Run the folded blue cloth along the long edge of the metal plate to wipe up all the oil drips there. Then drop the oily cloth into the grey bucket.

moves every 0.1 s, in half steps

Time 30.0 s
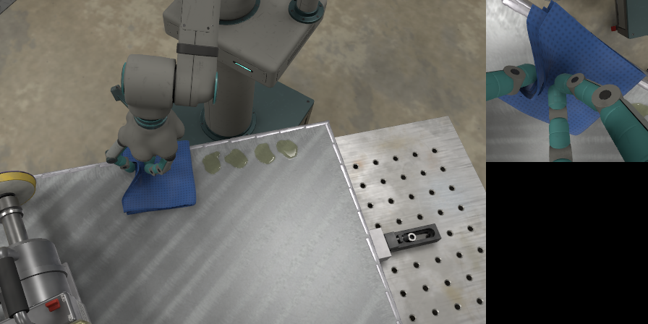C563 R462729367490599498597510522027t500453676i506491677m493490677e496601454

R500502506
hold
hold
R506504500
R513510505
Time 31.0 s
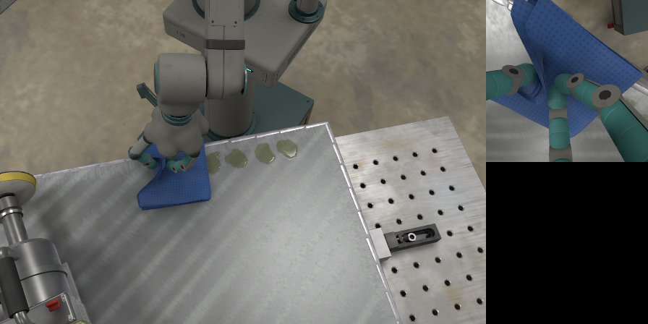C563 R473732370489599497597512522028t500452676i506490677m493490677e499600458

R568508519
R567508520i469495478
R566508519t500502500i471497481m529497481
R567508517t500499501i474498484m527499484
R567508517t500496501i477500488m523501488
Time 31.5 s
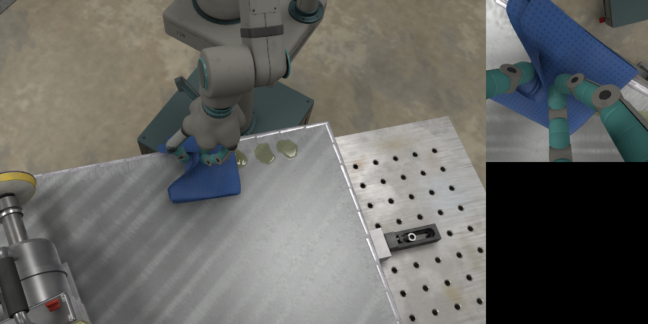C563 R491732374488599497597512522030t500449677i506491677m493490677e503599463

R567508520t500494501i482503492m519504492
R567508520t500492501i487506496m514506496
R568508519t500494501i488506497m512507497
R566510519i490506496m511507496
R566510519t500499500i490506495m510507495
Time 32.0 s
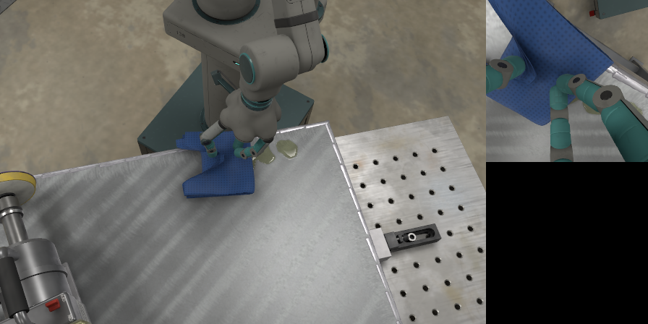C563 R510731378488599497597512522036t500436679i507494678m492493678e506598466

R566510519t500503500i489505495m512505495
R566510519t500505499i488503494m513503494
R566510519t500506500i487501494m514502494
R566510519t500506500i486500493m515501493
R566510519t500507499i485499492m515500492
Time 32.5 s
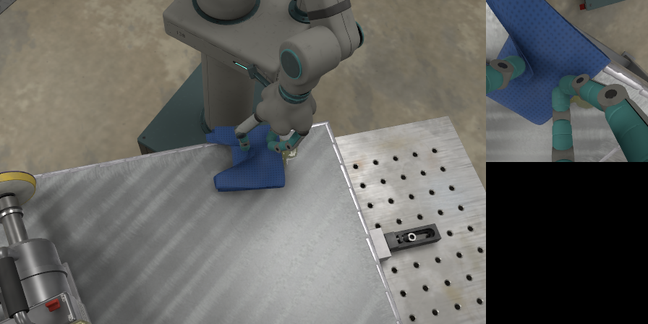C563 R528732383488599497597512522034t500436679i507496678m493495678e509598467

R567510517t500508499i484499491m516499491
R567508517t500508499i483498490m517499490
R567508517t500509499i482498490m518498490
R567508517i481497489m519498489
R566508519t500509499i481497488m520497488
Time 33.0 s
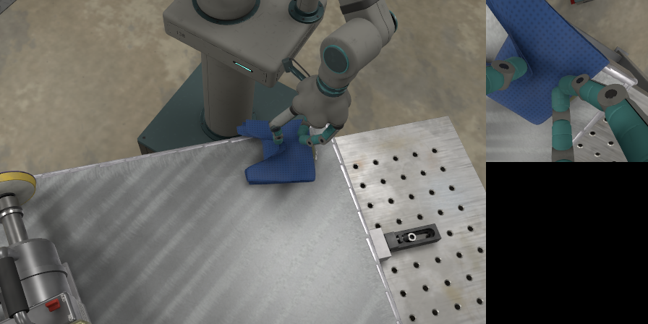C563 R546732387488599497597513522032t500439678i506496677m493495677e513599466

R564508517t500510499i480496488m521497488
R554508515t500510499i479496487m522497487
R539508510t500510499i478495486m523496486
R503510503t500508499i477495485m524496485
R468510494t500508499i476495484m524496484
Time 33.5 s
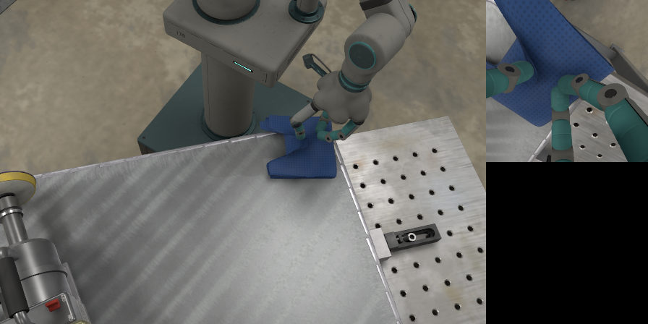C563 R554732389488599497597513522026t500450676i507495677m493494677e517600465

R448510490t500506499i475495483m525496483
R462508494t500502500i474494482m526495482
Rt500503500i474494482m527495482
Rt500500501i473494484m527495484
Rt500495501i477496489m523498489
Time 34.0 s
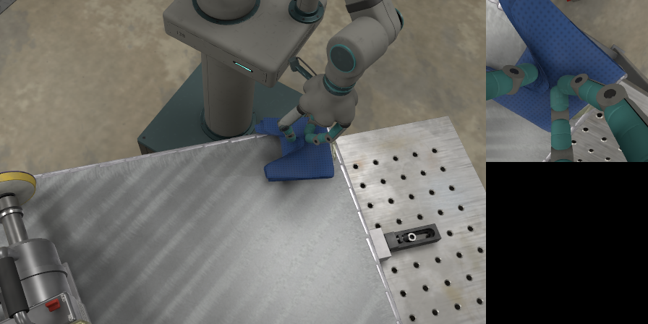C563 R548732387489599497597511522025t500452677i506494677m493493677e514599466

R500500500500500500500t500490502i482499493m518500493
Rt500487502i488503496m513504496
Ri491505495m510506495
Rt500496500i490504494m511505494
Rt500501500i489502494m512503494
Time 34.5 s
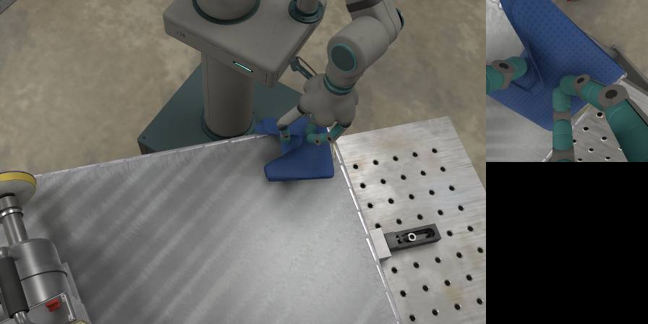C563 R548731387489599497597511522032t500438678i507497678m493496678e514599466

Ri488500494m513501494
Rt500504501i498506501m502506501
R494502500501500499500t500504500
R492504500t500504500
R490504498t500505500m503504500
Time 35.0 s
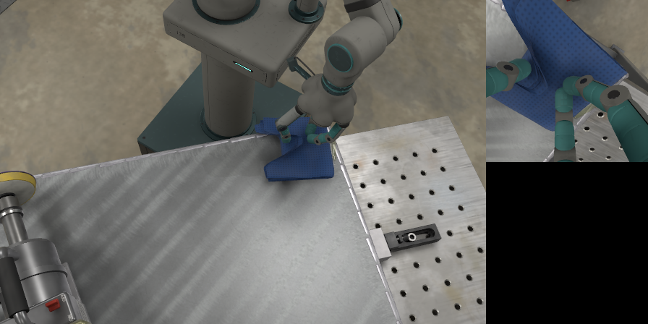C563 R547731387490599497597510522028t500444679i507501679m492501679e514599466

R489506499
R486506499t500505500
R485508498t500505500
R485508498t500505500
R486508499t500505500
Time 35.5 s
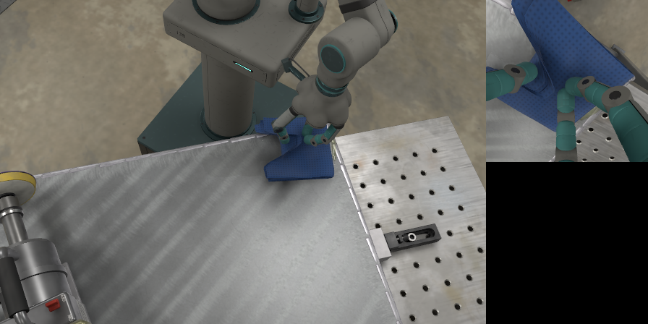C563 R545731386491600497597510522024t500452679i508504680m492503680e513599466

R487508501t500505500
R487508501t500505500
Rt500501499i497499498m504500498
Rt500505498i490494494m510496494
hold
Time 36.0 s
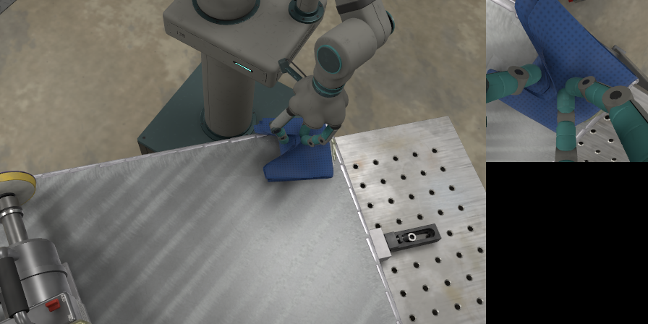C563 R543731386490599497597510522021t500456678i507504679m492503680e512599467

Ri491495495m510496495
R494506503501500499500i491495495
R489506499502500496500
R483506496502500493500
R480506493503500492500
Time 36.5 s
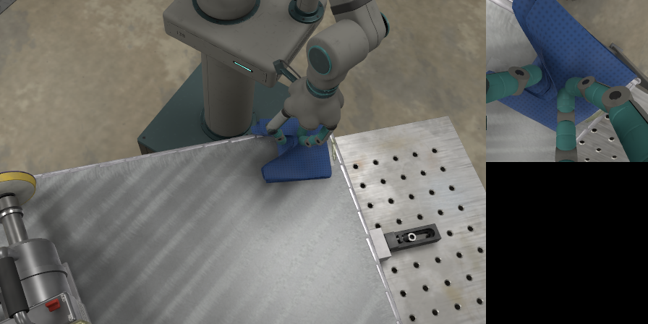C563 R541731385494600498597506522020t500457678i507505680m493503680e511598467

R479504492502500493500
R479502492502500496500t500503500
R482500492
R488498492500500503500
R492496494498500507500
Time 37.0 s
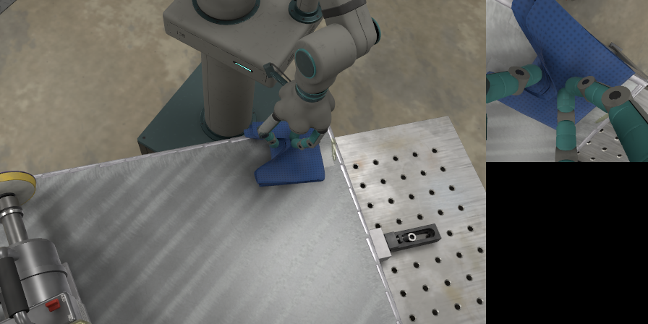C563 R537730383495600499597505522020t500456678i508504680m493502680e510598466

R496492496498500510500t500504499
R500492497497500508500
R501494499498500504500m510497495
Rt500503499
hold
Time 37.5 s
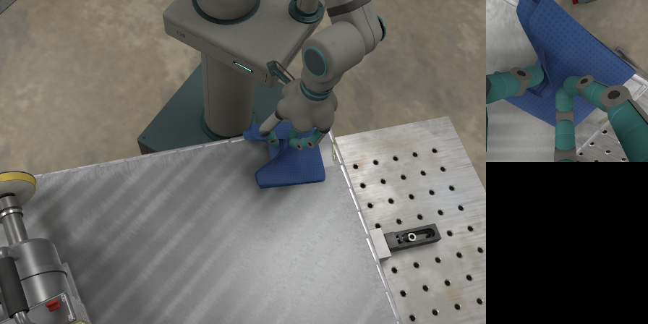C563 R537729382490599498597510522018t500459678i508502680m493500680e511598466

Ri490497495
R500496500i489496494m511497494
R501488499502500496500t500504500i488496494m512497494
R503478497502500490500t500504499i487495493m513496493
R504468496504500483500t500505499i486495493m514496493
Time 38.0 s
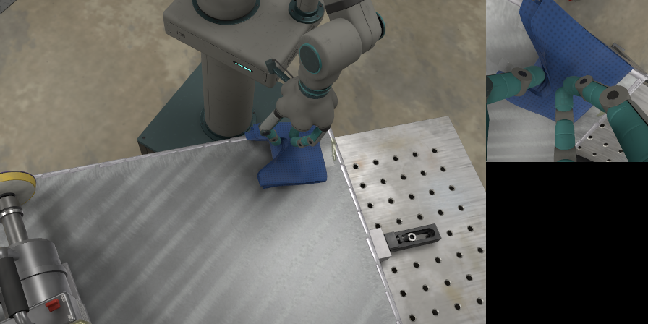C563 R538725382495600499597505522017t500460678i507501680m493500680e510598468

R507464496505500479500t500506498i485494491m516495491
R510464496505500479500t500507498i484494491m517495491
R513468496505500479500t500508497i482493489m518494489
R511476498505500482500t500509497i481492488m519494488
R507484499505500487500t500510497i480492488m520493488
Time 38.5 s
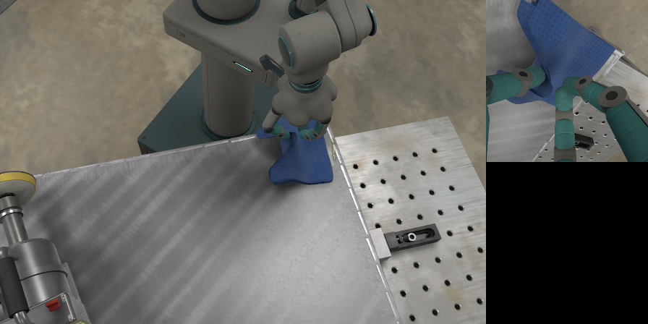C563 R541717381514599503597486522016t500461678i507501680m493499680e506597470

Rt500510497i479491487m521492487
Rt500511496i478491486m522492486
Rt500512496i477490485m523491485
Rt500513495i476490483m524491483
R503494500t500514495i475489483m525490483
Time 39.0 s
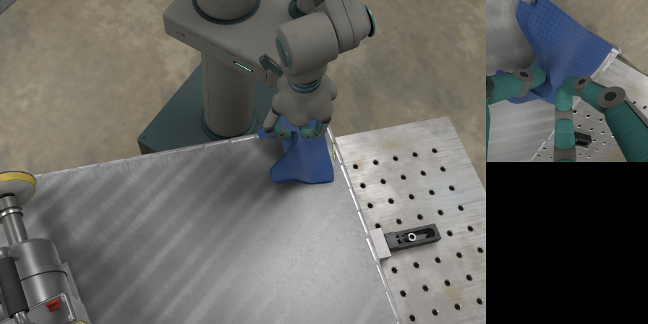C563 R541717382515599504596484522015t500461678i507500680m493499680e506597470

R507478499499500501500t500515495i474489482m526490482
R514458501498500504500i473488481m527489481
R524440503498500507500t500516494i472487480m528488480
R538434503498498510500t500517493i471487478m529488478
R556442506498498510500t500518493i470486478m530488478
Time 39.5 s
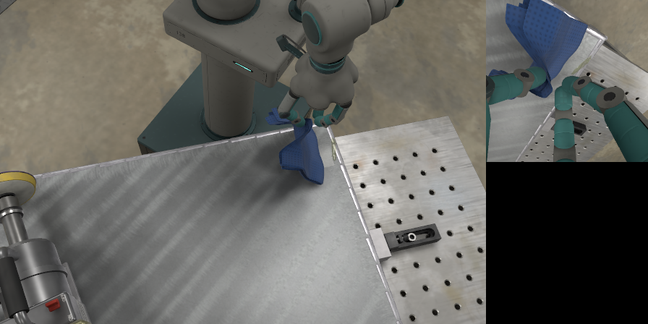C563 R547705382510599502597489522015t500462678i506500680m493499680e505595474

R572460510498500510500t500519492i469486476m531487476
R581478515500500508500t500520492i468485475m532487475
R587492518498500507500i468485474m533486474
R586500517498500507500t500521491i467485474
R583506517
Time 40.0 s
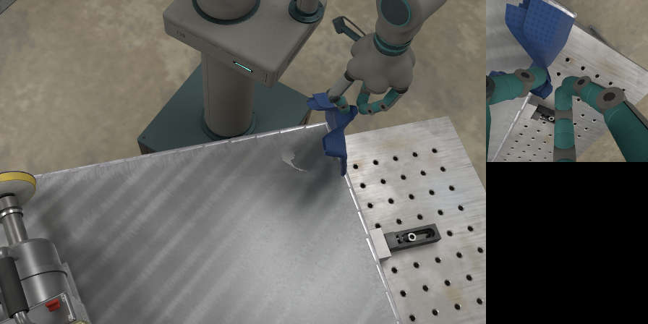C563 R571699386501600500597499522014t500462678i506500680m493499680e511596471

R570522515500500503500
R555536513
R535548509500500500500
R515552502500500500500
R493552498499500501500
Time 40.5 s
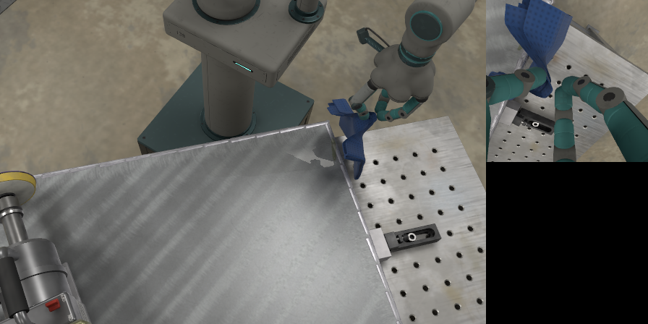C563 R581711388498600500597502522014t500462678i506500680m493499680e520599466

R476548495498500504500
R468546494498500504500
R466542493498500504500
R461540492497500506500
R459536491497500506500
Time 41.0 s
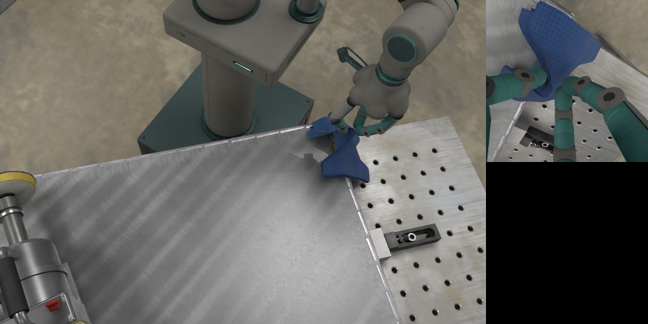C563 R572723386493600499597507522014t500463678i506500680m493499680e521600463

R466526493498500504500
R478518496
R487508498
hold
R500500500499500501500
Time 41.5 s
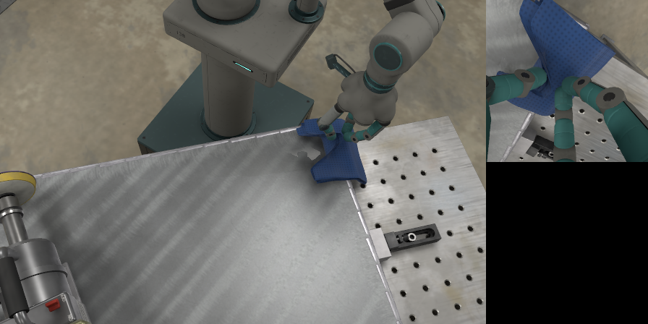C563 R567726385492600498597508522014t500463678i506500680m493499680e521601462

hold
hold
R497504500
R490512498
R485518498501500501500
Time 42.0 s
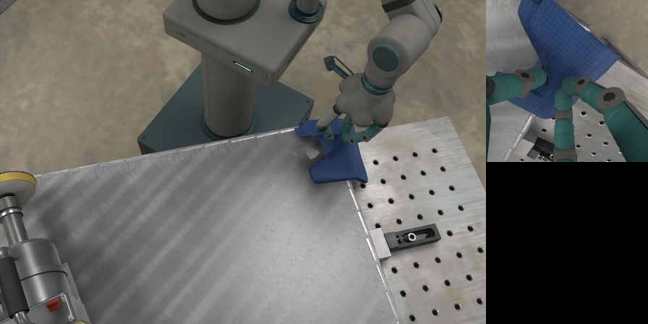C563 R566728385492600498597509522014t500463678i506500680m493499680e521601462

R482522498500500503500
R476524497t500519492
R472526499i468483474m533485474
R463524498t500512496i472484479m528486479
R453524499t500508498i476487483m524488483
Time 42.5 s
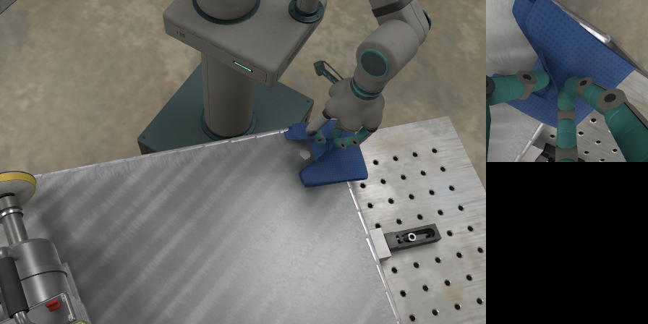C563 R560730383490599497597510522013t500466675i507504682m493503681e520601462

R452522501t500505500i480488487m520489487
R453520502503500500500t500501501i485491490m515492490
R449520500t500499502i488492492m513493492
R443520500
R435520500
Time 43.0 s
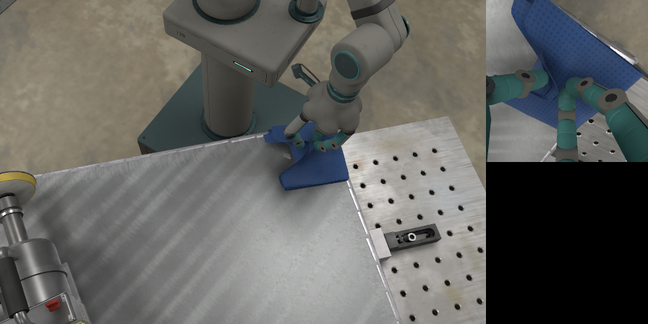C563 R548730382490599497597511522015t500465677i507505682m493504682e516600463

R428520501
R422520501
R421520499
R417520497
R412520496
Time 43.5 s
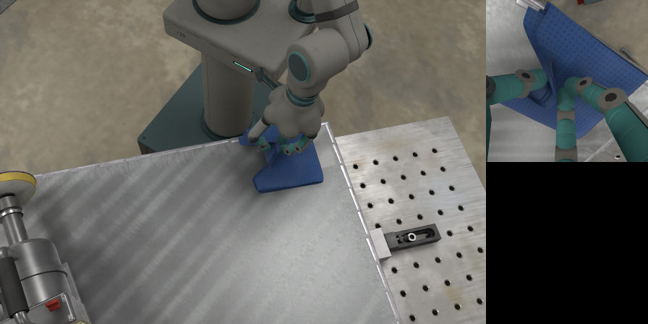C563 R528731380491599497597510523014t500464677i507502681m493501681e510599466

R410518493
R407518490t500503499i487494493m514495493
R406518488t500505498i486494492m515495492
R404518490t500506498i485493491m516494491
R404518490t500507497i484493490m517494490
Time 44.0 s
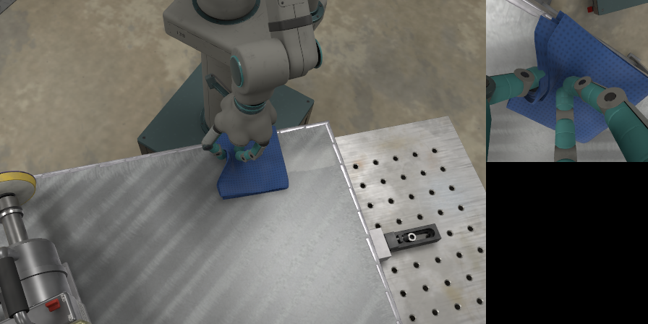C563 R505731375492600497597508522015t500462678i507502681m493501681e505598465

R404518490i483492489m518493489
R406518488t500508497i482492488m519492488
R409518489t500509497i481491488m520492488
R423518492t500510497i480491487m521492487
R442516496t500510496i479490486m522491486
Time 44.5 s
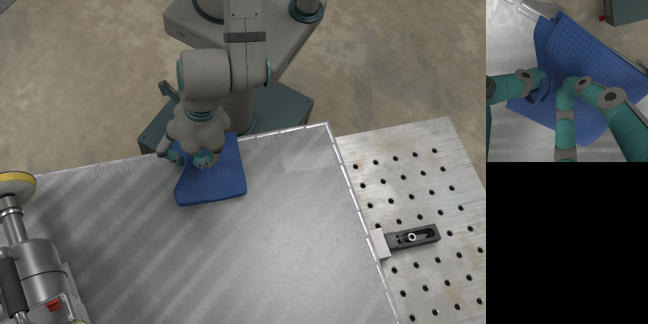C563 R483731371492600497597509522014t500464678i507502681m493501681e501599461

R466518501t500510496i478489485m523490485
Rt500511496i477489484m524490484
Rt500512496i476488483m525489483
Rt500512495i475488482m525489482
R494514505t500513495i474487481m526488481
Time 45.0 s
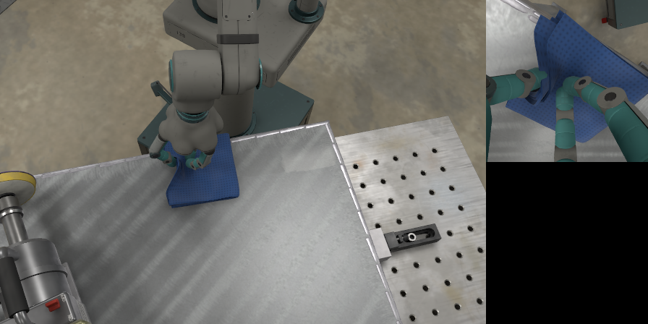C563 R481731371491600497597509522013t500464678i507501680m493500681e501599460

R487498509501500501500t500514494i473487480m527488480
R478478517501500499500t500515494i472486479m528487479
R471450518502500496500i471486478m529487478
R462432524503502494500t500515494i470486477m530486477
R452436536502508493500t500516493i469485476m531486476
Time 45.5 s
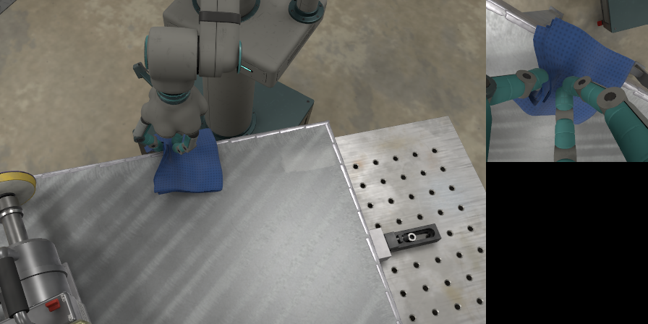C563 R473720376495600499598505521012t500465677i506501680m493500681e499597467

R441448548500516494500t500517493i468485475m532485475
R433472563502522496500i468484474m533485474
R427492572503528497500t500517493i467484474
R427502574501532499500
R426504573501532499500
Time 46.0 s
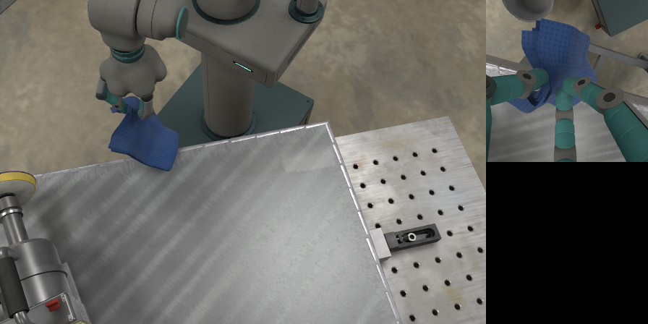C563 R456715392499600499600501500012t500465677i506501681m493500681e499595479

R424512571503532500500
R423520570501532501500
R423534561499530501500
R423546552497528503500
R425560539498524504500
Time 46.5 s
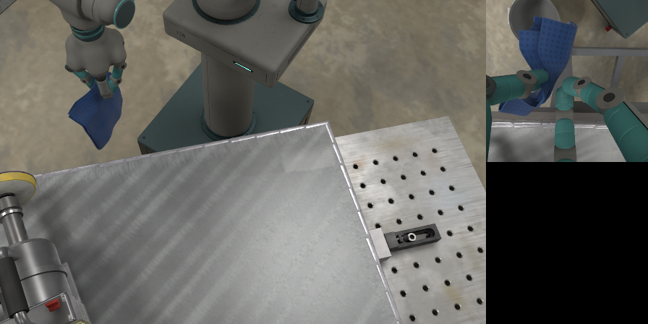C563 R433724411499600497595500469012t500465677i506501681m493500681e497596479

R429570526497520506500
R437582514495516507500
R442588504495514507500
R445592496495512507500
R448592493494510508500
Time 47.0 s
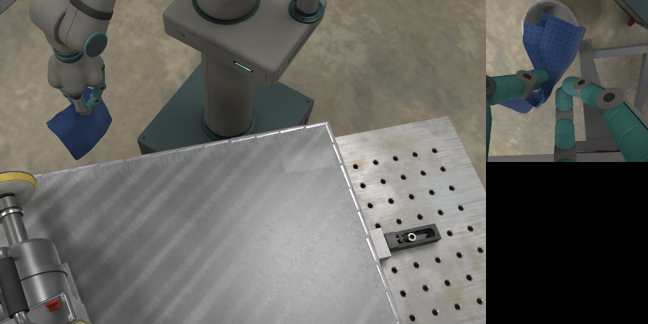C563 R416747413495600494590501456012t500465677i506501681m493500681e483601464

R452592492492508510500
R457592491491506508500
R461592490493506507500
R465594488495506507500
R472594487495504507500
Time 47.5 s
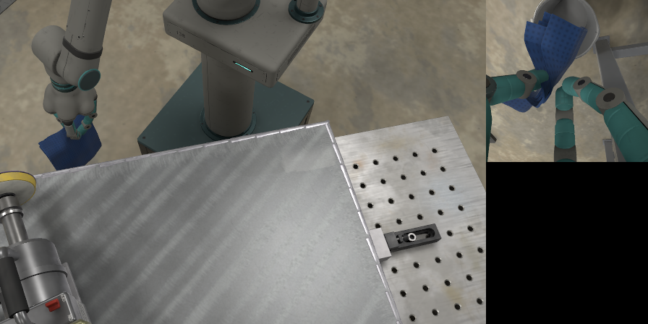C563 R405773410490599489587503451012t500465677i506501681m493500681e467614449

R478594488493502507500
R482592486493502507500
R485592487
R492590485496500504500
R498590486496500504500
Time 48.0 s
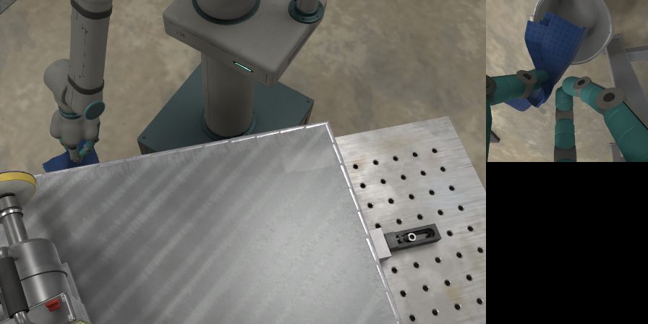C563 R401795407487598486586504450012t500465677i506501681m493500681e455631438

R501590486496498504500
R502588485496496504500
R504586483497498506500
R505588485497498506500
R505588485496496504500e491584481
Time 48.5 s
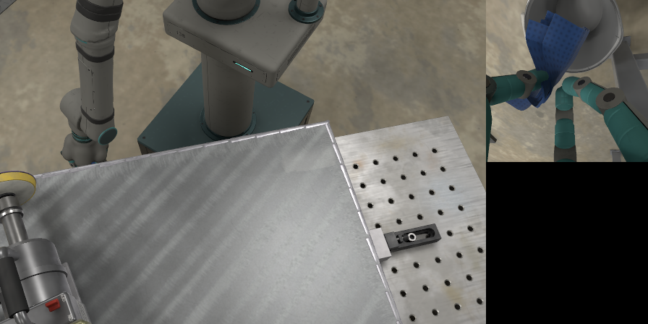C563 R401822402484597483587506452012t500465677i506501681m493500681e449651429

R506584486e499586493
R505570487497498503500e502572496
R505552490497498503500e501554499
R503526494e500530503
R503508497e497510503
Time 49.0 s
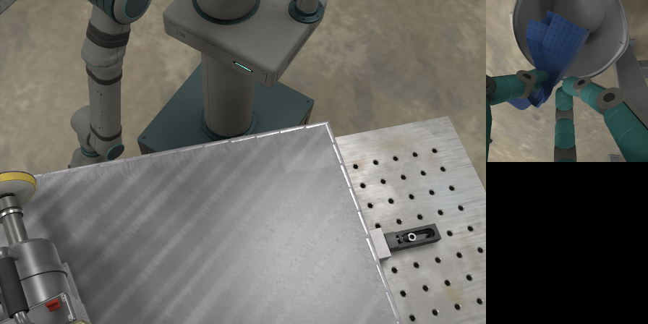C563 R402836400483597481588506453012t500465677i506501681m493500681e449668427

Re497502503
hold
hold
R499516501e509522513
R497534500e506542513
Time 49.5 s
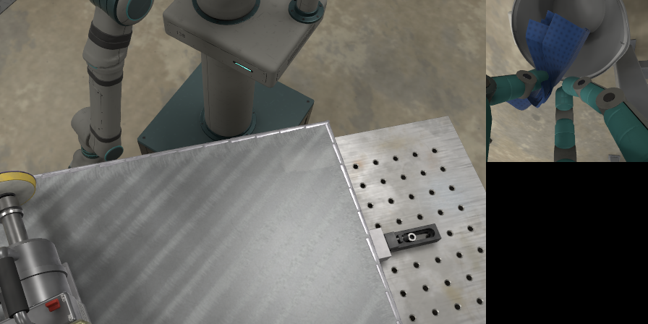C563 R402837400483597481588506453012t500465677i506501681m493500681e450670428

R497552500e498556504
R494564500e494566500
R497572503e496572501
R497570500499500501500e497572503
R499570499e499570501
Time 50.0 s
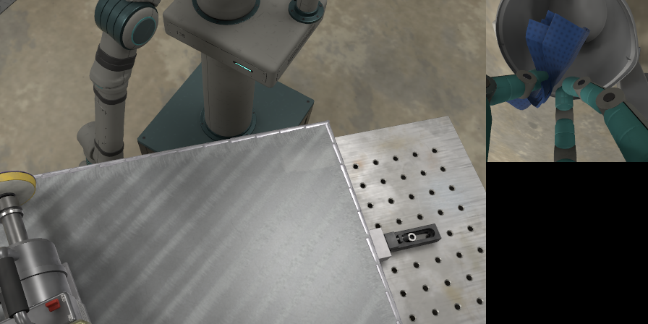C563 R401857400483597481588506453012t500465677i506501681m493500681e450688428

R500568500e500568503
R501556501e501558504
R500540500
R499520499
R500506500
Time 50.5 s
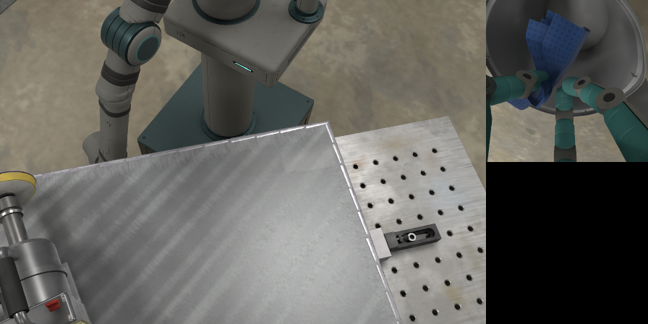C563 R401868400483597481588506453012t500465677i506501681m493500681e450701429

hold
hold
R500496500t500509497i482491489m518492489
R500494500t500499500i499500500m501500500
R500492500t500498500i502501500m498501500
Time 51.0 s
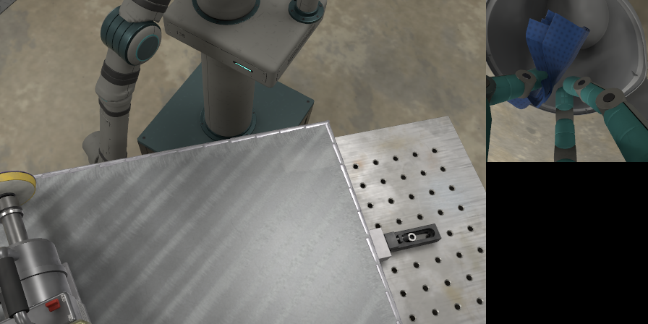C563 R401868400483597481588506453015t500464677i507502682m492501682e450700429

R501492501t500496500i503501499m497501499
R501490501t500489500i513508499m487508499
R500484500t500475501i530519498m471520498
R499472499t500467502i535522499m466523499
R500458500t500465501i534521499m467522499
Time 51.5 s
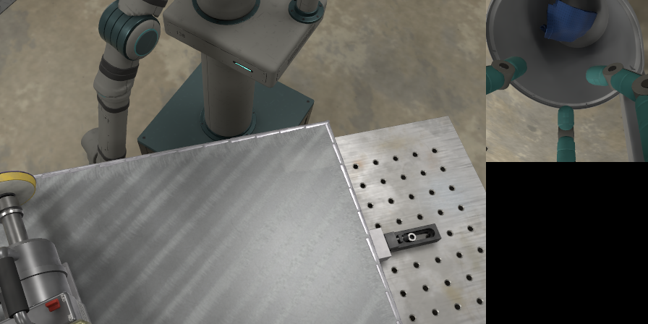C563 R401864400483597481588506453071t500438679i532517680m467517680e450696428

R503440500t500474500i533520499m468520499
R503426500t500484500i522514499
R503420500t500496500
R503418500t500504500
R503418500t500508500
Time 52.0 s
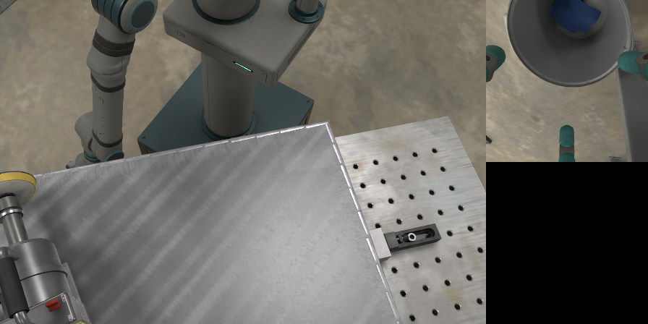C563 R402841400482596480588506453136t500415679i564537679m436537679e451676429

R501422499t500509500
R501436501t500508500
R501452501e500452500
R500474500e497474497
Rt500501500
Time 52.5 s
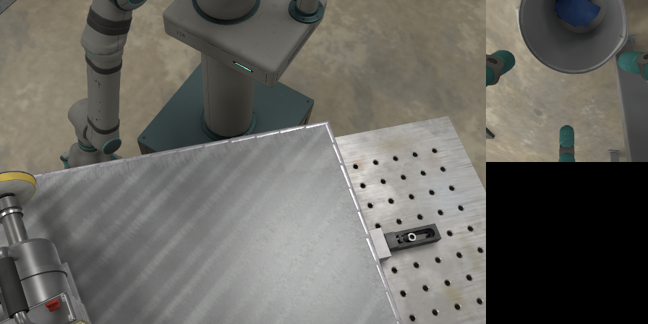C563 R402828400483597480588506453130t500425679i564537679m435537679e451661430

R501500501
hold
hold
hold
hold
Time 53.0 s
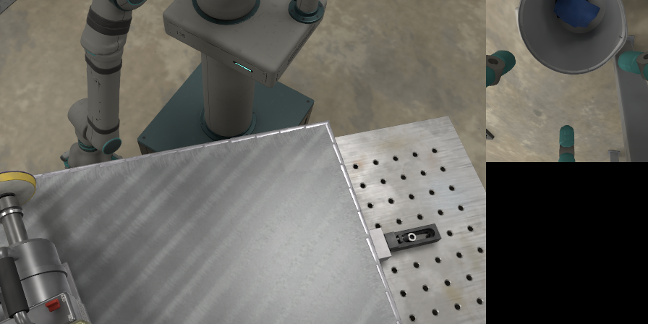C563 R402828400483597481588506453130t500425679i564537679m435537679e451661429

hold
hold
hold
hold
hold
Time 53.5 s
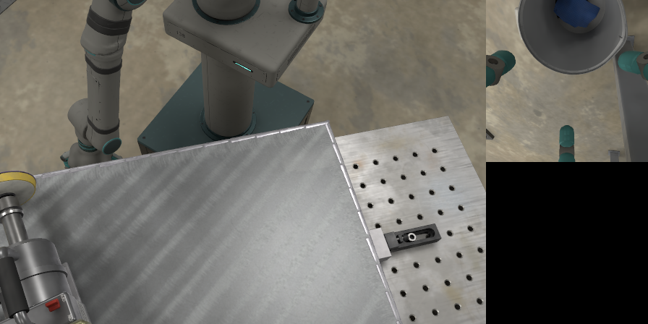C563 R402828400483597481588506453130t500425679i564537679m435537679e451661429

hold
hold
hold
hold
hold
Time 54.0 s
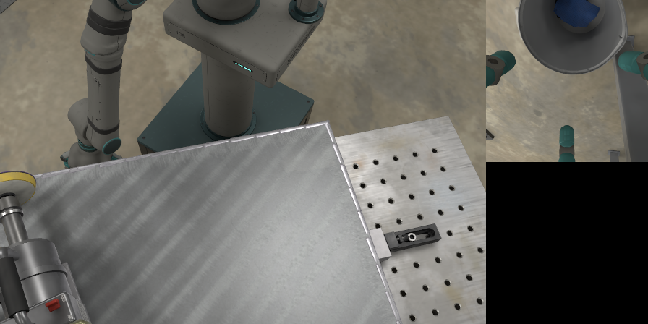C563 R402828400483597481588506453130t500425679i564537679m435537679e451661429

done
